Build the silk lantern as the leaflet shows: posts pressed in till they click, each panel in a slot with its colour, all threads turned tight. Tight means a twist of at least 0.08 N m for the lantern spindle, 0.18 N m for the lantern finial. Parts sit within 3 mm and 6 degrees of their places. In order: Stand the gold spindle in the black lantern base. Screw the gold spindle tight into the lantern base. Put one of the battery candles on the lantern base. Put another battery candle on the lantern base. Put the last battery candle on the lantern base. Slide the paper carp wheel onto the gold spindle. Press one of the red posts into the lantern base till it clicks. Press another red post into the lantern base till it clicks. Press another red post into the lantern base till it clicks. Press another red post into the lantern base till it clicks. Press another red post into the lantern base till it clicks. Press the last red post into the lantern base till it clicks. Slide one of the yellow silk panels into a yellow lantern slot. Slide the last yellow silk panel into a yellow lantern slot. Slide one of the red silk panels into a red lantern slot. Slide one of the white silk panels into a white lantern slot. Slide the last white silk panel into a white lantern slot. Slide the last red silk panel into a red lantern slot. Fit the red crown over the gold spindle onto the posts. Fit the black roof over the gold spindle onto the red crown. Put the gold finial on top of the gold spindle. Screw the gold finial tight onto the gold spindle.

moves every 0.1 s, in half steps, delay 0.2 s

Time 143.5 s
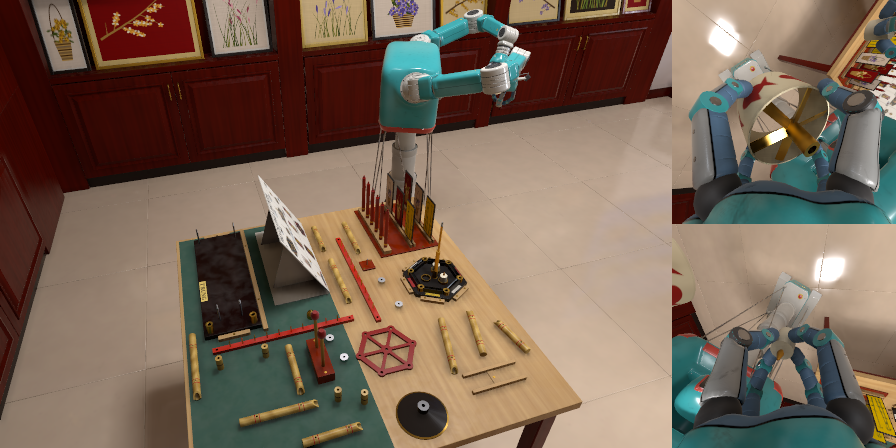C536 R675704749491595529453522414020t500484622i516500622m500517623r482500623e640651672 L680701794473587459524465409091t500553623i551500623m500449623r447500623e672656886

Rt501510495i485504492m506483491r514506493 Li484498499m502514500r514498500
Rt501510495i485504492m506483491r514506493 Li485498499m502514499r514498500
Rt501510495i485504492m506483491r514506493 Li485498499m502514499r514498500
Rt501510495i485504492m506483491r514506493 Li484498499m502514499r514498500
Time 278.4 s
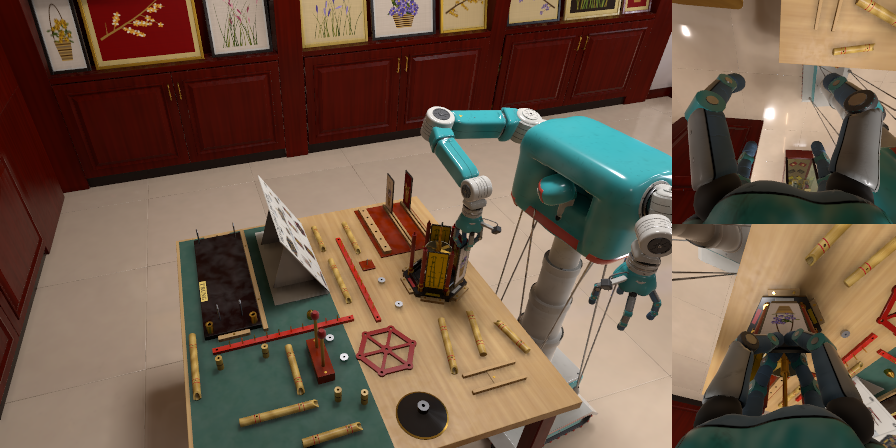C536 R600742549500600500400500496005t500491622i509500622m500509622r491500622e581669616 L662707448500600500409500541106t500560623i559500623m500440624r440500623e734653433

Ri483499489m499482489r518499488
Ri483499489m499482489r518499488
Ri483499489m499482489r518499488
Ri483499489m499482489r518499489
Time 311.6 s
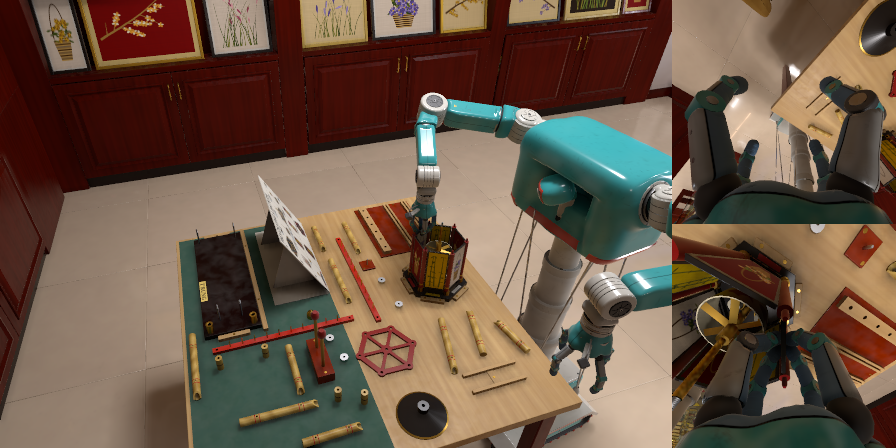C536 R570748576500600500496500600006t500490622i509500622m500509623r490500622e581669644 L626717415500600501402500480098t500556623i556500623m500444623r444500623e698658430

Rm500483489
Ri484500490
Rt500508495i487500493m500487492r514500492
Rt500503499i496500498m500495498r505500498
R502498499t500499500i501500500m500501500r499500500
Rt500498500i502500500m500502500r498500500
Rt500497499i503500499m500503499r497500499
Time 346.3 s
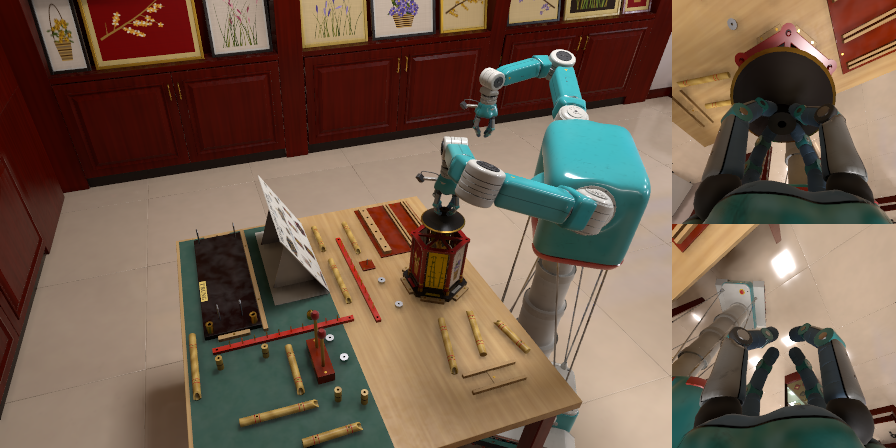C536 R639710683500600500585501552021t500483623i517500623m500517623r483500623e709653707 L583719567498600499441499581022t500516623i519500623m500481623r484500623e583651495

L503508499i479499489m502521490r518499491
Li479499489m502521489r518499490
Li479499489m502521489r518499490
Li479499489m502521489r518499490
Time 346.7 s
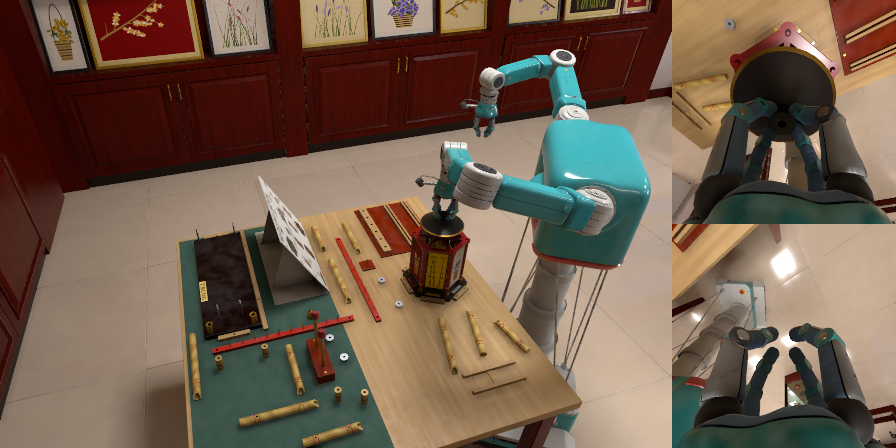C536 R639709683500600500585501552021t500483623i517500623m500517623r483500623e709653707 L583722567497600499442499581022t500516623i519500623m500481623r484500623e583652496

L500498500i479499489m502521489r518499490
L500504500i479499489m502521489r518499490
L501510498i479499489m502521489r518499490
L503514499i479499489m502521489r518499490
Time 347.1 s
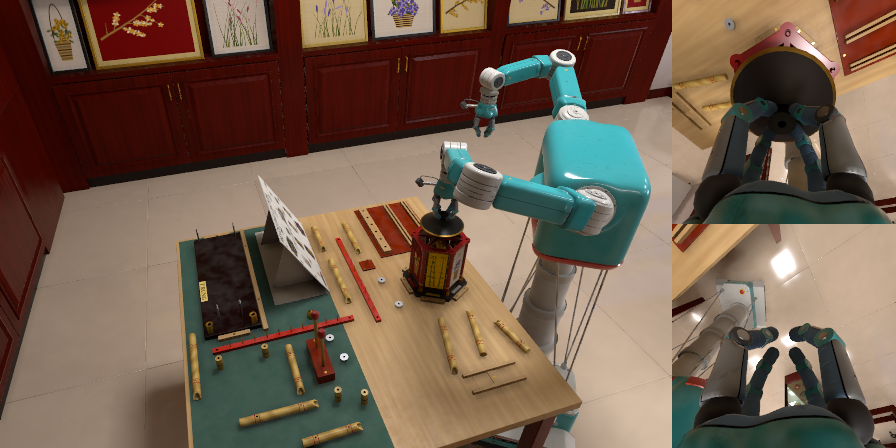C536 R639709683500600500585501552021t500483623i517500623m500517623r483500623e709653707 L583722567497600499442499581022t500516623i519500623m500481623r484500623e582652496

L503512499i479499489m502521489r518499490
L502506501i479499489m502521489r518499490
Li479499489m502521489r518499491
Li479499489m502521489r518499491
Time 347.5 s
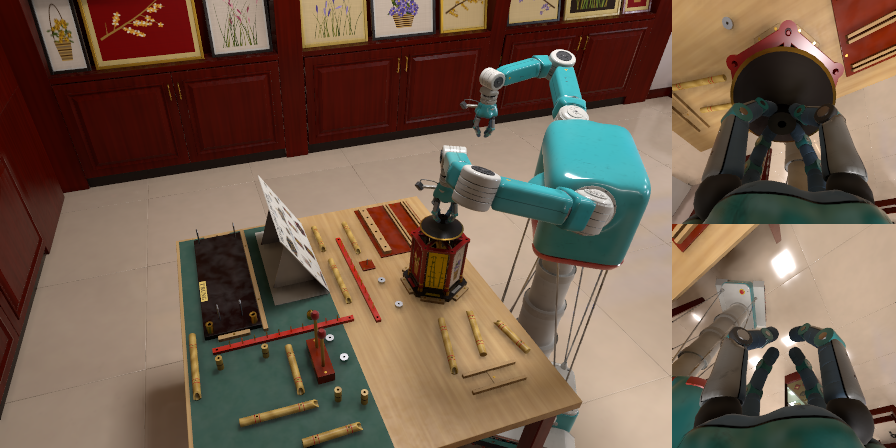C536 R639709683500600500585501552021t500483623i517500623m500517623r483500623e709653707 L583726567497600499442499581022t500516623i519500623m500481623r484500623e582654496

Li479499489m502521489r518499491
L501500498i479499489m502521489r518499490
L501514498i479499489m502521489r518499490e500500504
L501528498i479499489m502521489r518499490e498510506
L502534501i479499489m503521489r518499490
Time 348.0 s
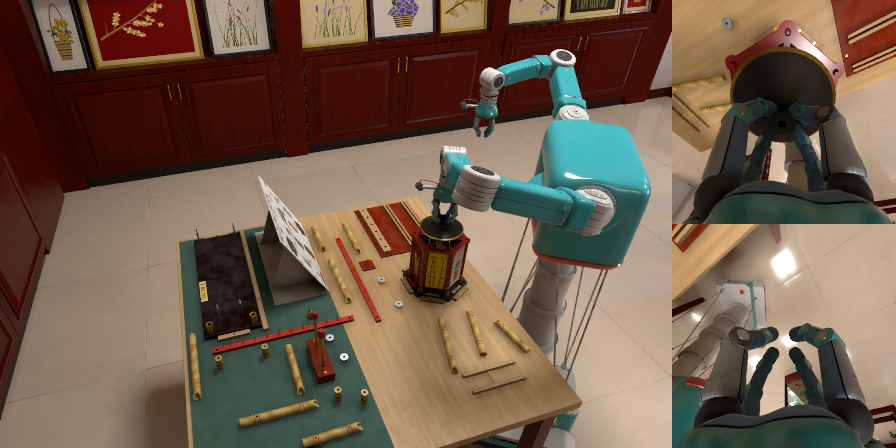C536 R639709683500600500585501552021t500483623i517500623m500517623r483500623e708653707 L583726566497600499441499581022t500516623i519500623m500481623r484500623e582654496

L502534501i479499489m503521489r518499491
L500520500i479499489m503521489r518499491
Li479499489m503521489r518499491
Li479499489m503521489r518499490
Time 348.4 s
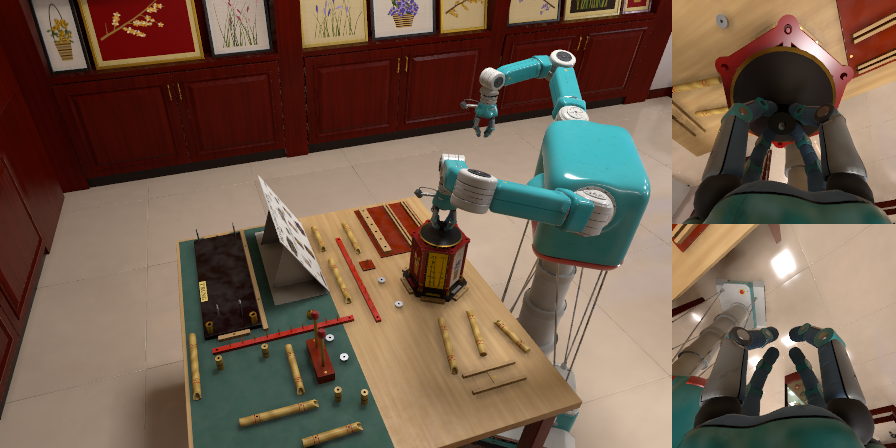C536 R639709683500600500585501552021t500483623i517500623m500517623r483500623e709653707 L583734567497600499442499581022t500516623i519500623m500481623r484500623e581658497

Li479499489m503521489r518499490
R503496499 Lt500489494i484499492m502516492r514499493
R503486499 Lt500496498i494500498m501506498r505500498
R496476494500498500500 Lt500501500i501500500m500499500r499500500
R475478466500494500500 L501496498t500502500i502500500m500498500r498500500
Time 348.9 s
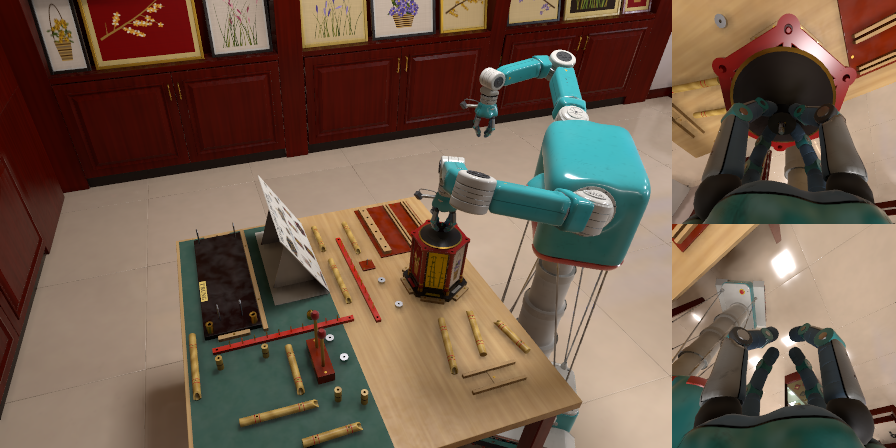C536 R640709683500600500585501552021t500483623i517500623m500517623r483500623e709653707 L583734567497600499442499581022t500516623i519500623m500481623r483500623e581658497

R453484434500488500500 Lt500503500i503500500m500497500r497500500
R436494412500482500500 Lt500504500i504500500m500496500r496500500
R427502402500480500500e378482488 Lt500510500i508500500m500491500r491500500
R427506397500480500500e370484476 L502498501i506500500m500494500
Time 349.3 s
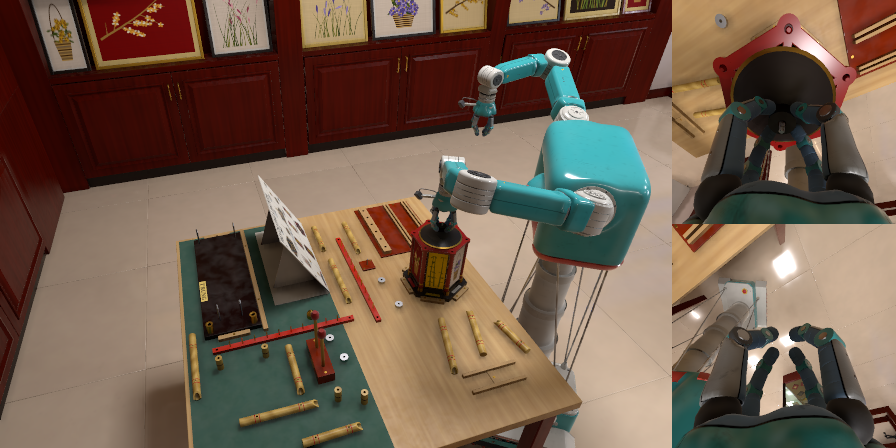C536 R635706676500600500583500556021t500483623i517500623m500517623r483500623e700652707 L583734567497600499442499581027t500519623i522500624m500478624r481500623e581658497

R427506397500478500500e372488464 L502496501
R427508397499478502500 L503484499r497500500
R427506397499480502500 L503466499500502500500i501500499m500499499r497500500
R430506401499480502500 L499442497500514500500t500501500
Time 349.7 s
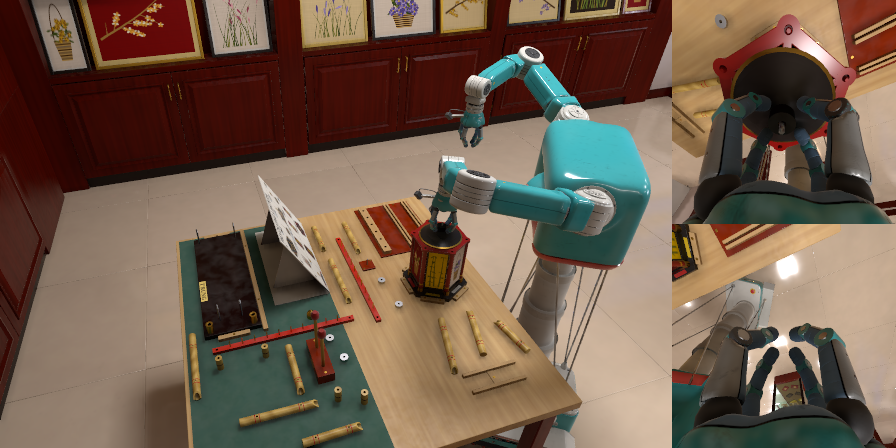C536 R616707651500600500571500570021t500483623i517500623m500517623r483500623e666648699 L583733567497600499441499581044t500529624i528500624m500471624r473500623e581657497

R434506407500482500500 L495422496500530500500i501500500
R450504426500486500500 L491418490499554497500m500499500
R468500451499490502500e458498459 L488422487500574496500
R486498477 L489440489500566496500
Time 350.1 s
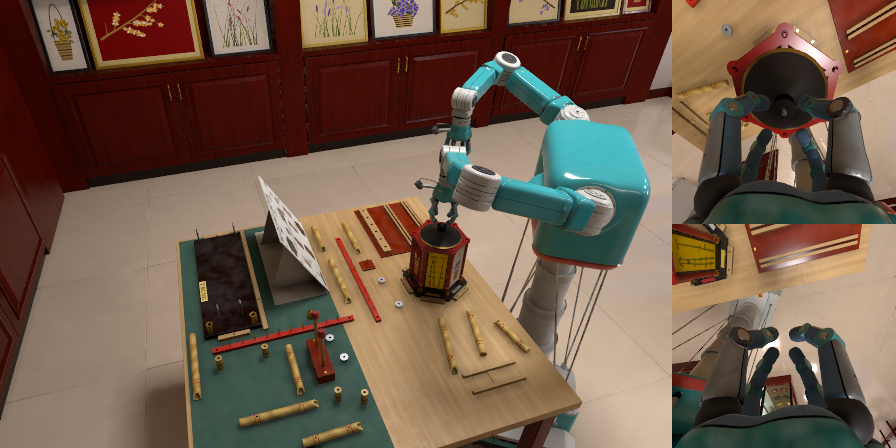C536 R601709630501600500561499579021t500483623i517500623m500517623r483500623e645650686 L582720566497600500455499590045t500530624i529500623m500471623r470500623e583651494

R499498493499498502500 L494458493499546497500
L499480497498524499500
L499492497
R502496501
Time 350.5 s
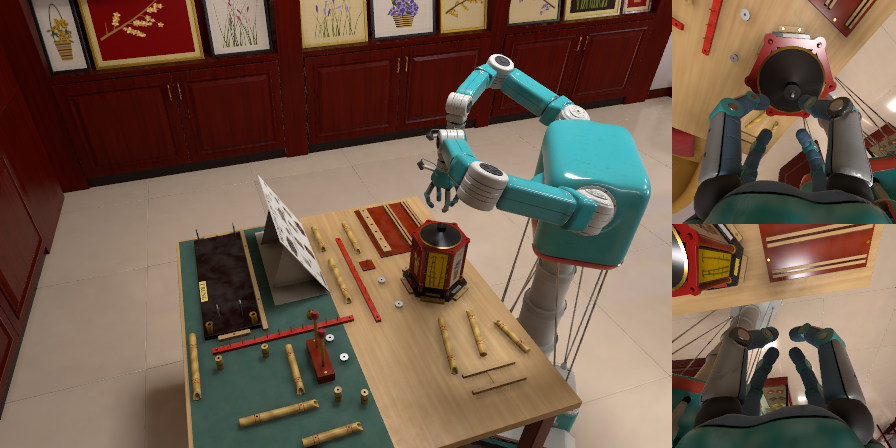C536 R598710625500600500558500581021t500483623i517500623m500517623r483500623e643649683 L579709564500600500496500600046t500530624i530500623m500470623r470500623e584649491

hold
hold
hold
L504498501
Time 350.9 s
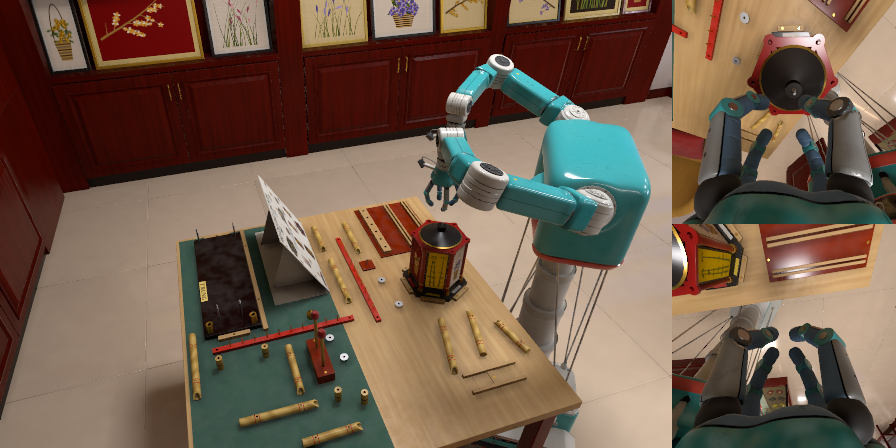C536 R598709626500600500558500581021t500483623i517500623m500517623r483500623e643649683 L579709564500600499497501600046t500530624i530500623m500470623r470500623e584649491

hold
hold
L503498499
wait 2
B498500497
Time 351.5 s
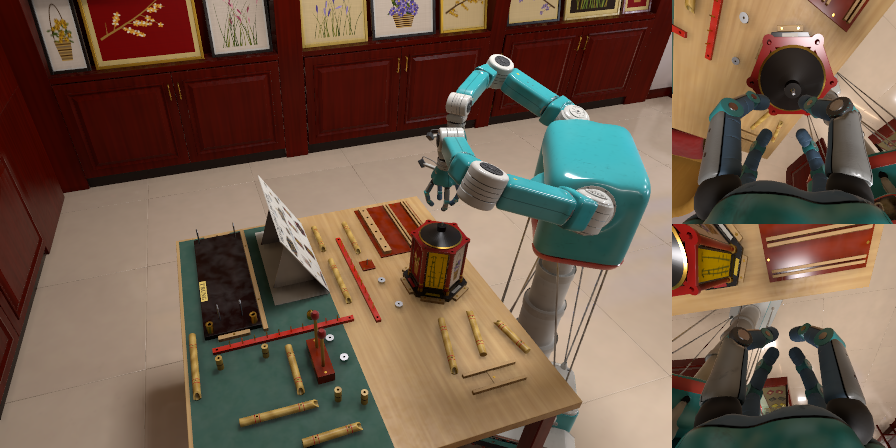C536 R598709626500600500558500581021t500483623i517500623m500517623r483500623e643649683 L580709564500600499497501600046t500530624i530500623m500470623r470500623e584649491

B492500487
B483500472
L509494499 B474500457
R509494499 L508494501 B467500445
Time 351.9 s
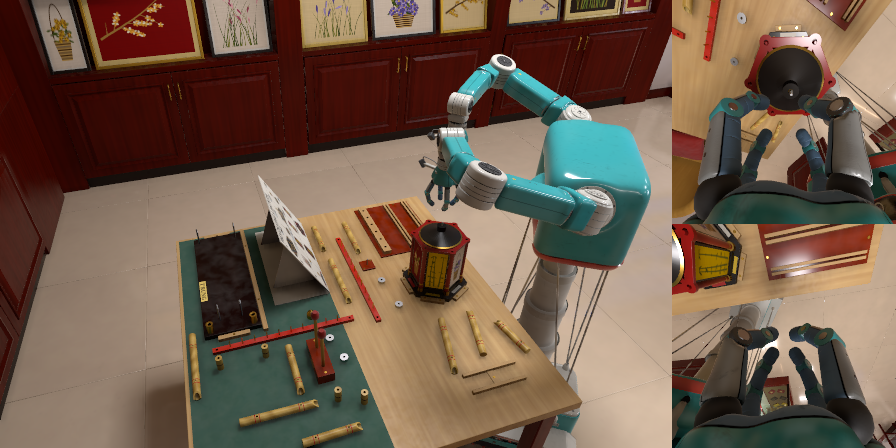C536 R603710627500600500561500579021t500483623i517500623m500517623r483500623e651649683 L582710566500600499501501600046t500530624i530500623m500470623r470500623e585649493

B462499433
R501500502 B458498423
L500498500 B456497413
B456497407
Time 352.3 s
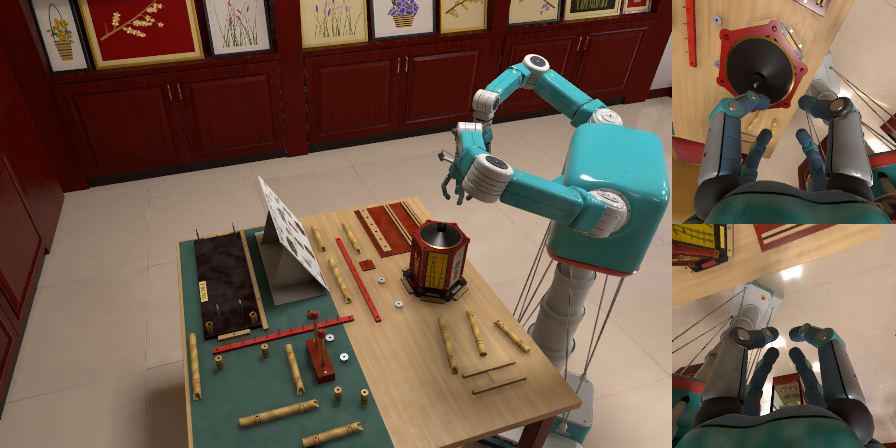C536 R628709631500600500572500570021t500483623i517500623m500517623r483500623e682649680 L598709573500600499515501599046t500530624i530500623m500470623r470500623e590650501

B458495407
B462493411
L498500502 B467492419
B474491429
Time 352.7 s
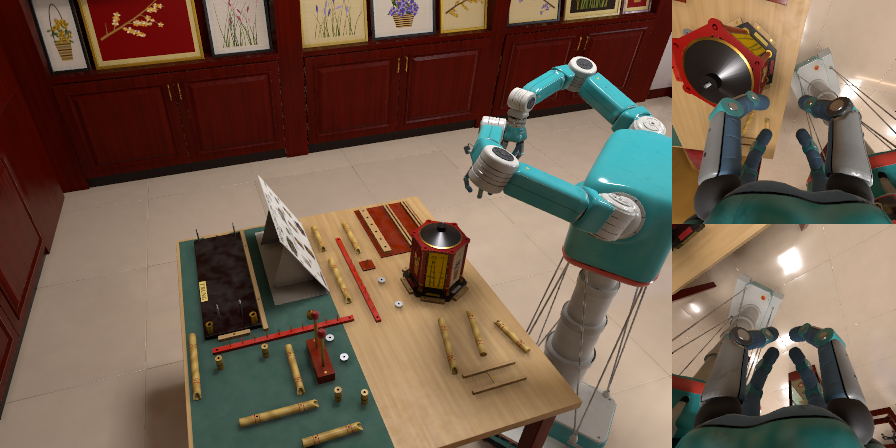C536 R657709633500600500583500555021t500483623i517500623m500517623r483500623e719649671 L618709582499600499533501594046t500530624i530500623m500470623r470500623e596649512

B482489444
L498498500 B491488458
B500487470
R496498502 L498500500 B507486479
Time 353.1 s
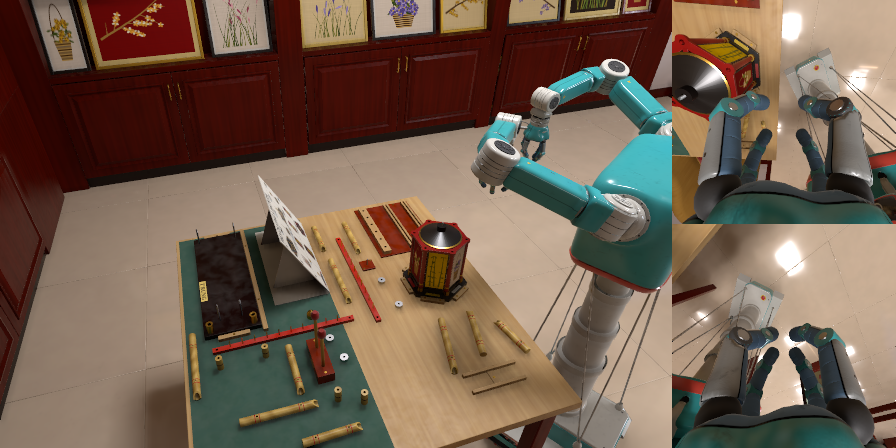C536 R673709634500600500589500545021t500483623i517500623m500517623r483500623e739649665 L628709588499600500544501590046t500530624i530500623m500470623r470500623e597649523

B514486485
R497498496 L497498496 B520485488
B526484481
R500500502 L501498504 B532483472
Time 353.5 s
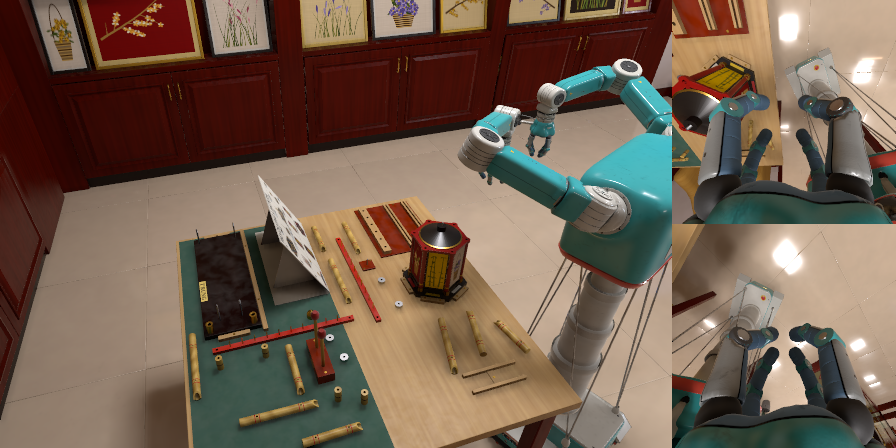C536 R679709644500600500594500534021t500483623i517500623m500517623r483500623e748649666 L628709603499600500554501584046t500530624i530500623m500470623r470500623e591650541

B538482464
B542481457
R501498502 B546479451
L500498500 B549478448
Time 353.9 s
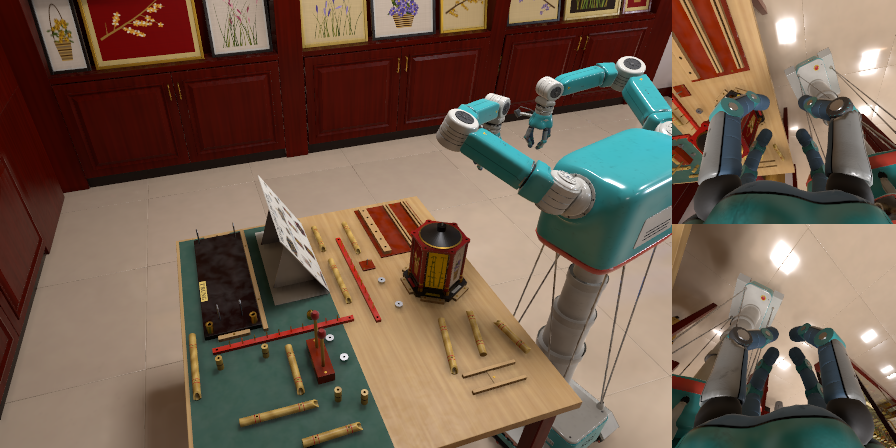C536 R683709660500600500598500521021t500483623i517500623m500517623r483500623e753649672 L628709627499600500565501576046t500530624i530500623m500470623r470500623e583650565

B552476445
B554474442
B555472440
B554470442
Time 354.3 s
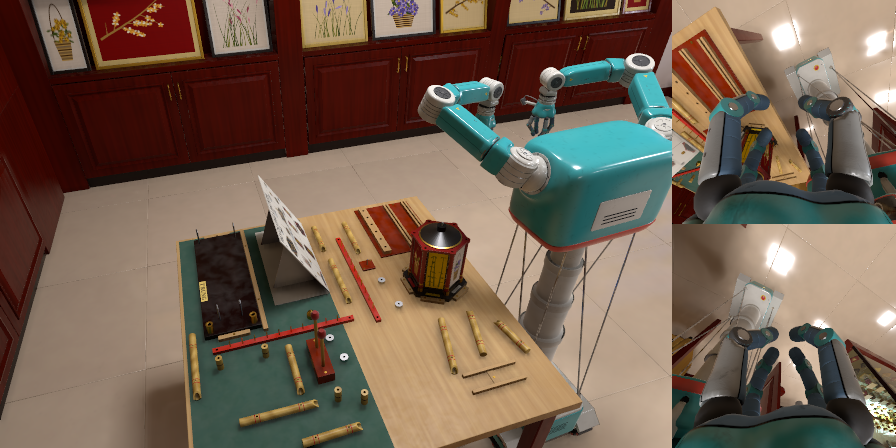C536 R697709687500600500600500496021t500483623i517500623m500517623r483500623e769649681 L634709668499600500582501557046t500530624i530500623m500470623r470500623e576650625

B553468444
B552466448
B551464451
B549462455
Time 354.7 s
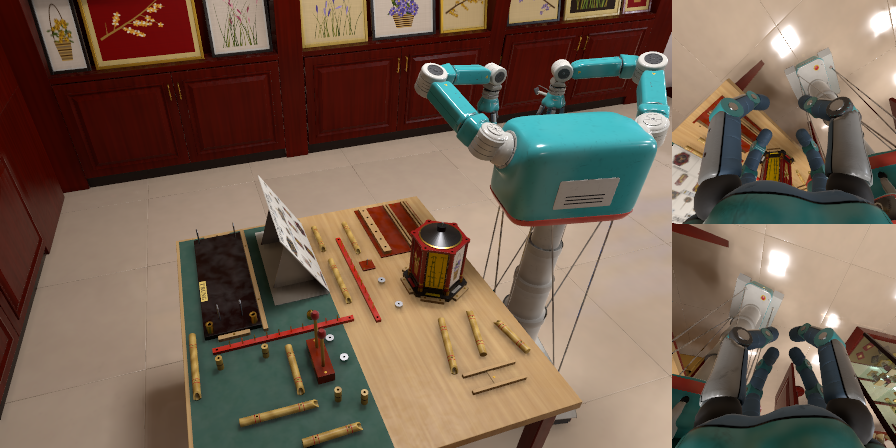C536 R714709707500600500596500473021t500483623i517500623m500517623r483500623e784649684 L650709704499600500593501537046t500530624i530500623m500470623r470500623e583650675

B547460461
B544459469
B540458476
B534457484
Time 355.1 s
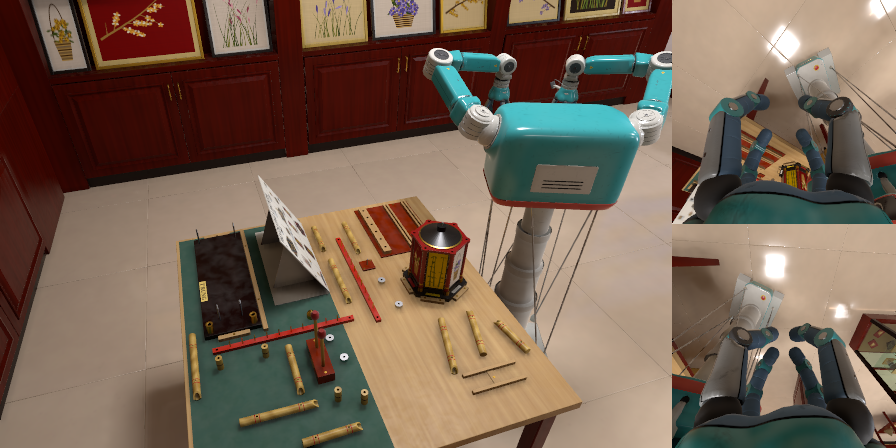C536 R732709720500600500589500455021t500483623i517500623m500517623r483500623e795649685 L668709729499600500598501519046t500530624i530500623m500470623r470500623e597650713

B527456493
B520455502
R497494492 B513454512
B508453520
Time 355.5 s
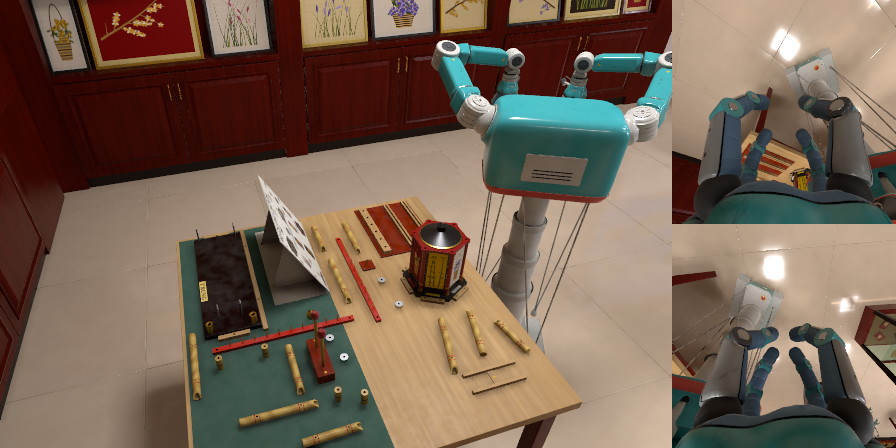C536 R742710727500600500585500447021t500483623i517500623m500517623r483500623e801649685 L678710742499600500600501509046t500530624i530500623m500470623r470500623e606650732

B507453525
B509454525
R500498500 L500498500 B513454530
B517455539
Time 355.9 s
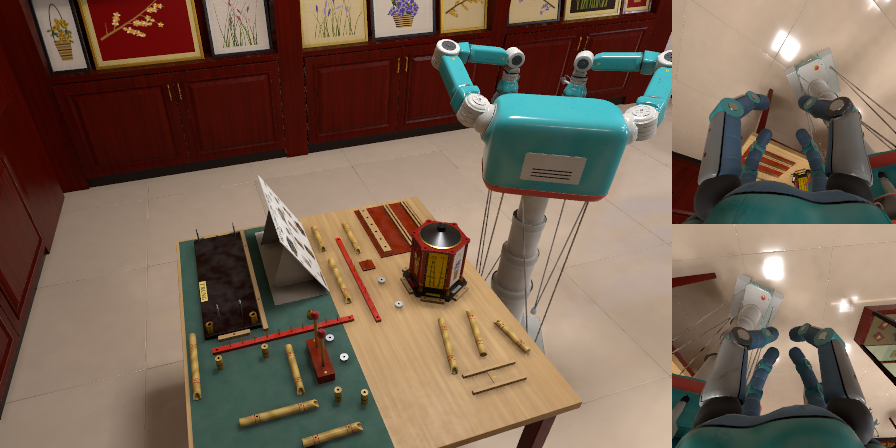C536 R741709729500600500585500448021t500483623i517500623m500517623r483500623e802649689 L678709743499600500599501510046t500530624i530500623m500470623r470500623e606649734

B520455549
R496496498 L496498496 B523457555
B526459559
R500498500 B530460564
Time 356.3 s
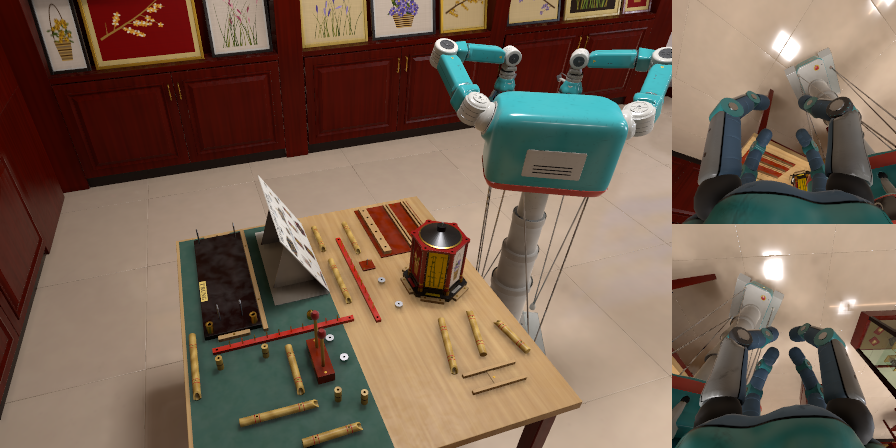C536 R738709739500600500588500452021t500483623i517500623m500517623r483500623e801649702 L674709750499600500599501515046t500530624i530500623m500470623r470500623e603650737

B534462570
L498498503 B537464575
B540467578
R498498499 B543470580
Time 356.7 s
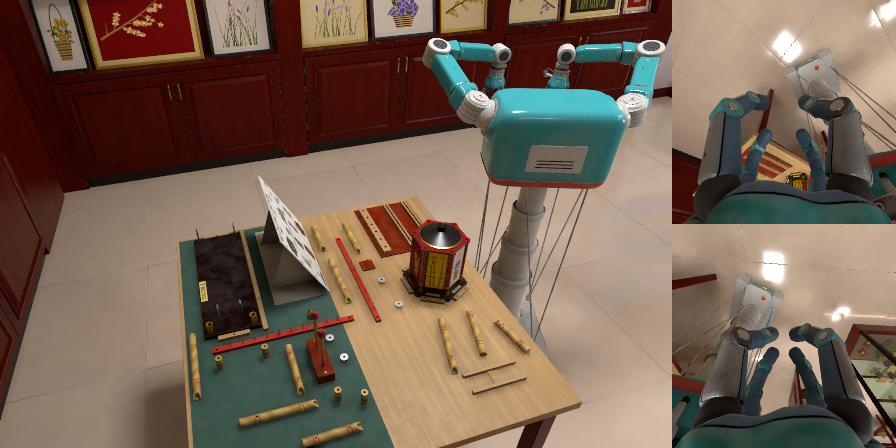C536 R731709754500600500592500461021t500483623i517500623m500517623r483500623e797649719 L666709758499600500597501525046t500530624i530500623m500470623r470500623e598650738

B547473584
B550476589
B553478593
L499498499 B556482595
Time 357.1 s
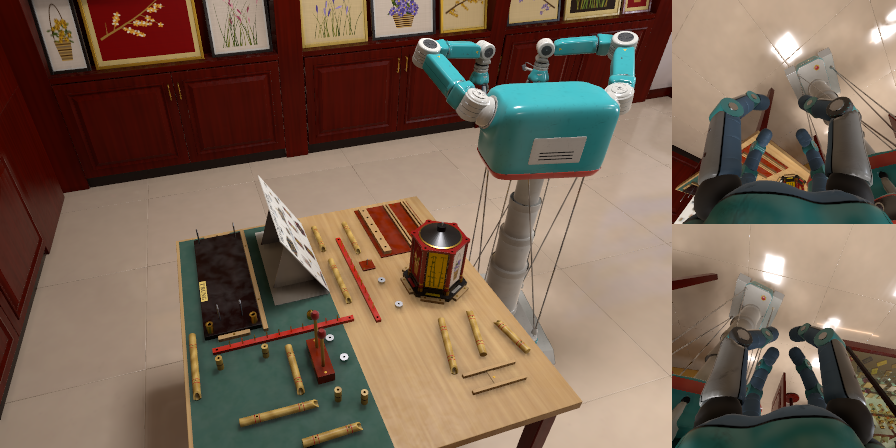C536 R714709779500600500598500479021t500483623i517500623m500517623r483500623e784649760 L649709771499600500591501542046t500530624i530500623m500470623r470500623e584650739

B558485597
R497498500 B560489600
L497498500 B563492603
B564496606
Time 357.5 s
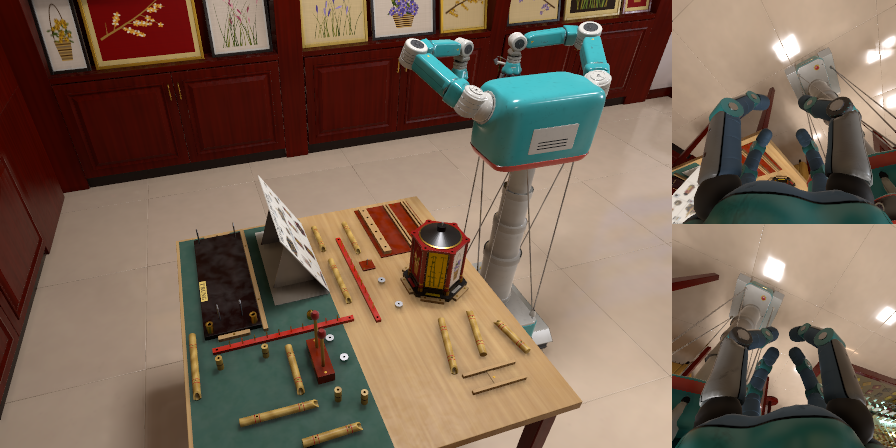C536 R689709803500600500600500499021t500483623i517500623m500517623r483500623e762649800 L628709783499600500580501560046t500530624i530500623m500470623r470500623e571650738

R497498502 B565500609
B565504606
L497498497 B566508596
B567511587
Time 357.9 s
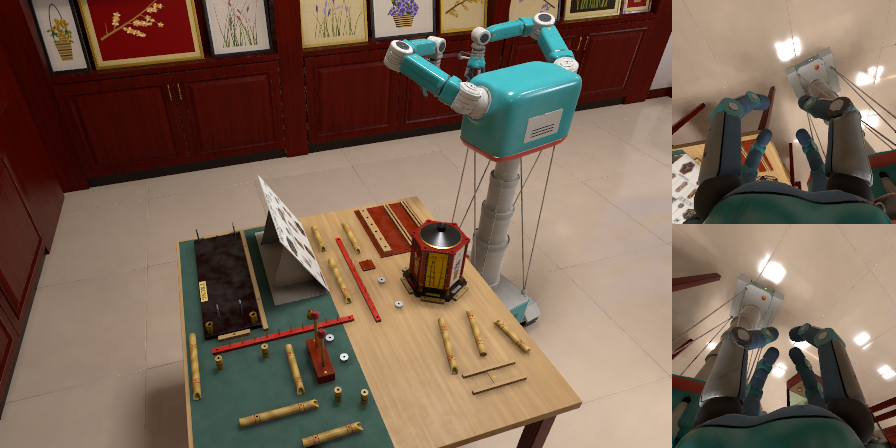C536 R651709825500600500596500526021t500483623i517500623m500517623r483500623e721649841 L597709789499600500561501579046t500530624i530500623m500470623r470500623e555650730

B569514576
B570516567
B570518564
R502498498 B569520564
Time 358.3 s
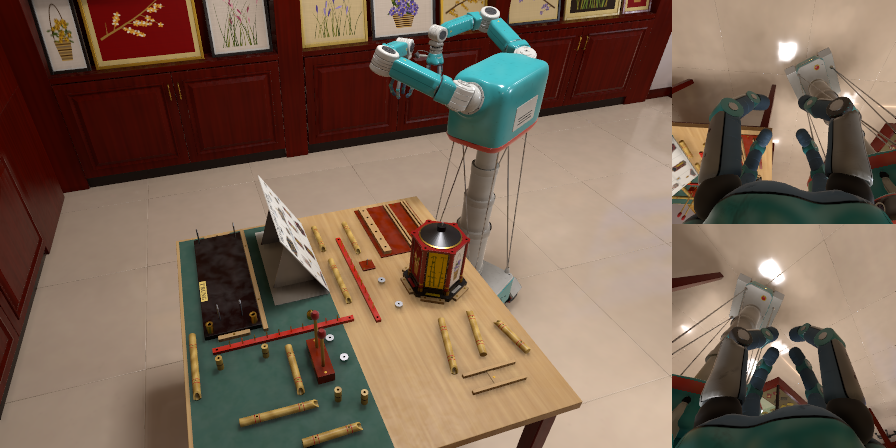C536 R604709836500600500585500553021t500483623i517500623m500517623r483500623e667649872 L563709785500600499535501594046t500530624i530500623m500470623r470500623e540650717

B570522563
B571524562
B571526563
B571528564
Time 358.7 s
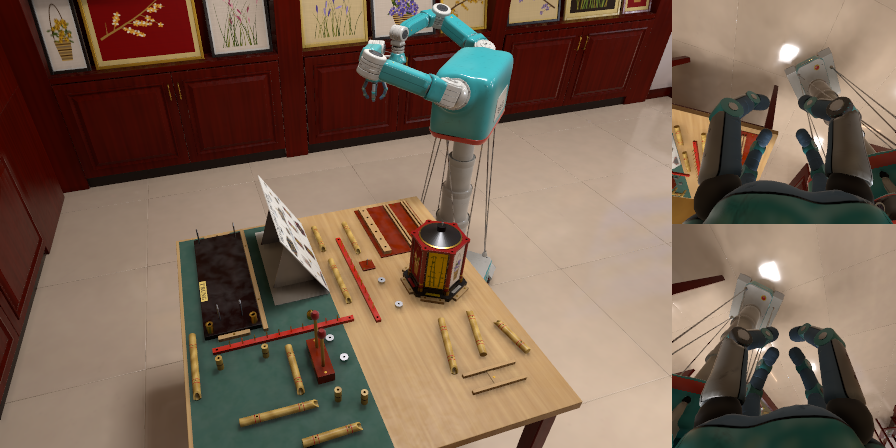C536 R565709837500600500571500571021t500483623i517500623m500517623r483500623e625649885 L537709779499600499513501599046t500530624i530500623m500470623r470500623e531650708

B570529562
B568531560
B567533558
B565535557
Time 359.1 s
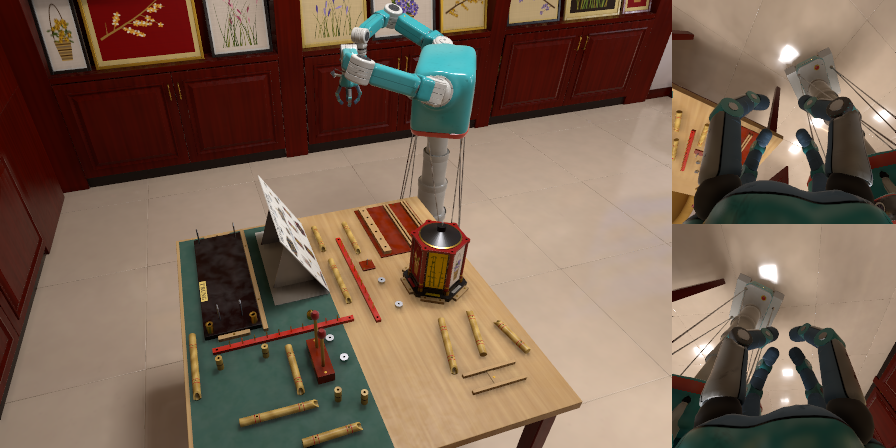C536 R515709827500600500548500588021t500483623i517500623m500517623r483500623e552649889 L504709763500600499485501599046t500530624i530500623m500470623r470500623e518650691

B563537555
B561538552
B559540549
B556542547
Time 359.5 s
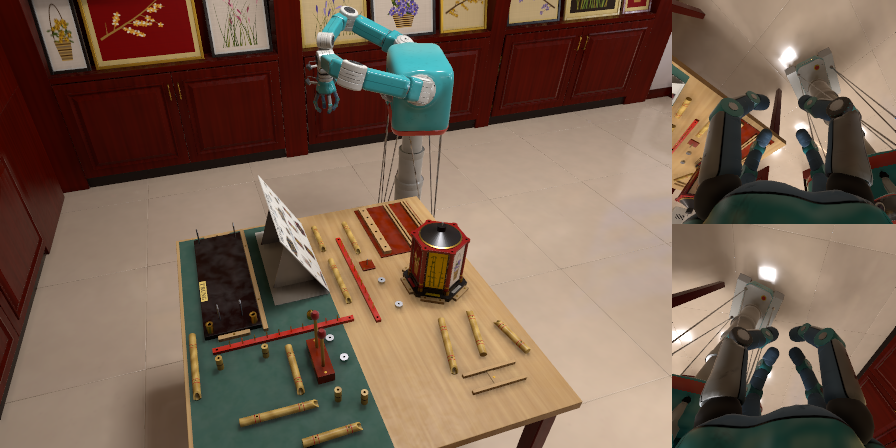C536 R477709808500600500526500597021t500483623i517500623m500517623r483500623e499649877 L482709743500600499462501593046t500530624i530500623m500470623r470500623e511650677

B553544545
B551545542
B548547538
B545548535
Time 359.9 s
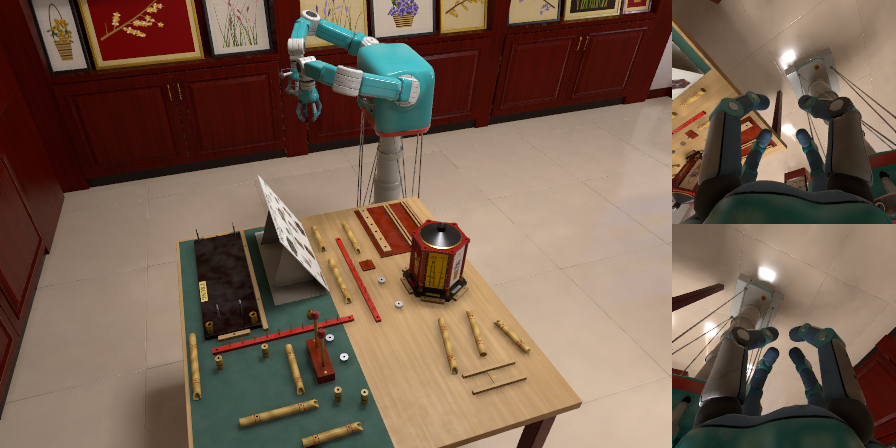C536 R448709785500600500506500600021t500483623i517500623m500517623r483500623e455649857 L465709722500600499445501583046t500530624i530500623m500470623r470500623e508650663

B542550531
B538552527
B535553523
B533554519
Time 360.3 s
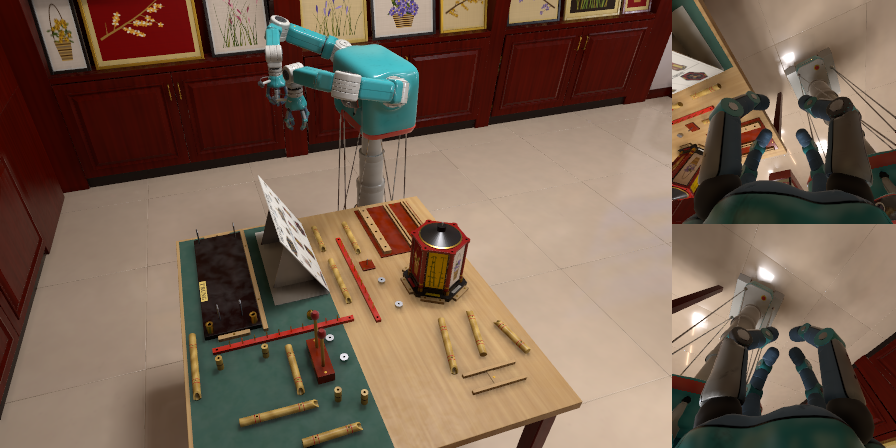C536 R428710762500600500490500599021t500483623i517500623m500517623r483500623e424649835 L455709703500600499432501573046t500530624i530500623m500470623r470500623e507650652

B532555515
B530556511
B528557507
R503496503 B525558502
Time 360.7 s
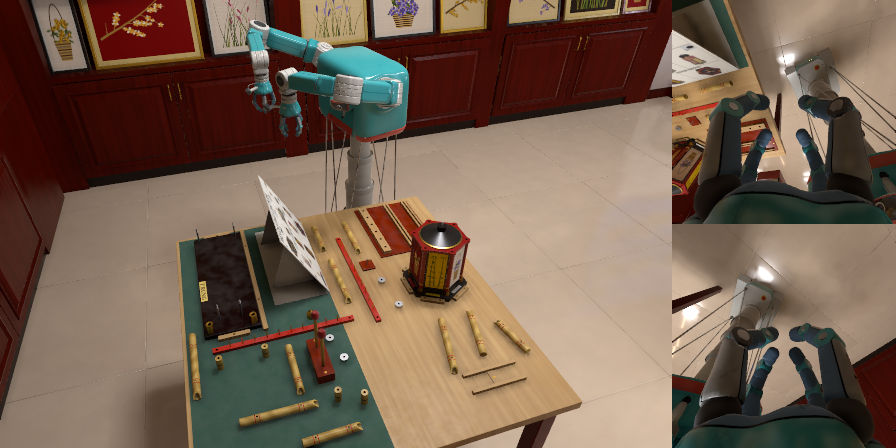C536 R418710745500600500478500598021t500483623i517500623m500517623r483500623e405649817 L452709690500600499424501565046t500530624i530500623m500470623r470500623e509650645

B522559498
L503496503 B519559493
B515560489
B511560485
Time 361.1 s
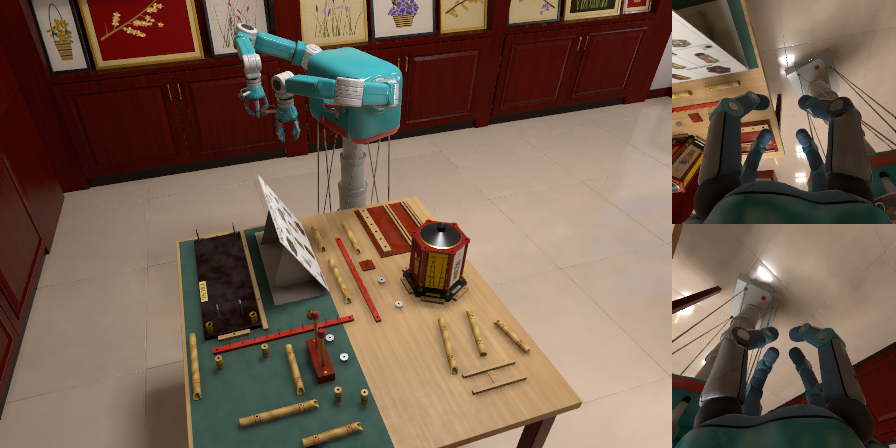C536 R413709736500600500473500596021t500483623i517500623m500517623r483500623e397649808 L450709683501600499420501560046t500530624i530500623m500470623r470500623e509650641

hold
hold
hold
hold
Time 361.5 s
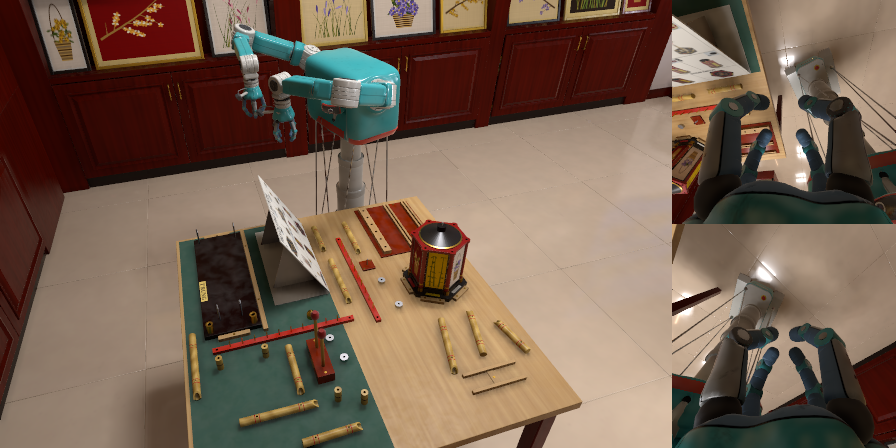C536 R410709739500600500478500597021t500483623i517500623m500517623r483500623e397649811 L445709684500600500423501564046t500530624i530500623m500470623r470500623e502650640

hold
hold
hold
hold
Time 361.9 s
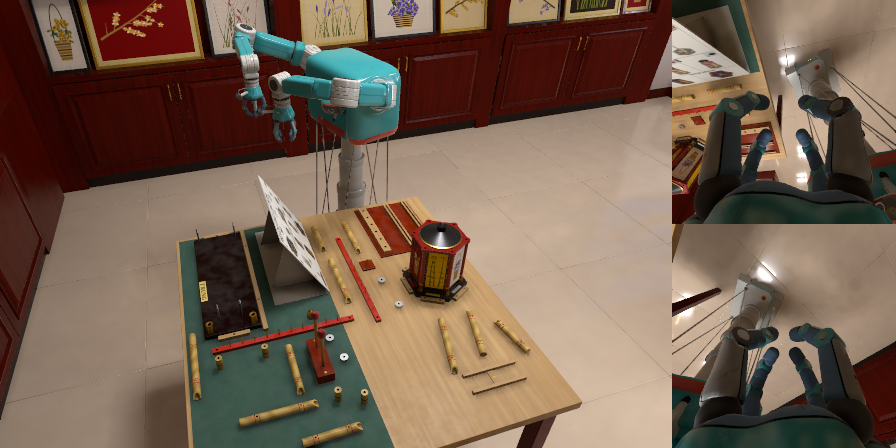C536 R411709736500600500474500597021t500483623i517500623m500517623r483500623e395649808 L447709682500600500421501561046t500530624i530500623m500470623r470500623e506650640

hold
hold
B502500503
B508499506
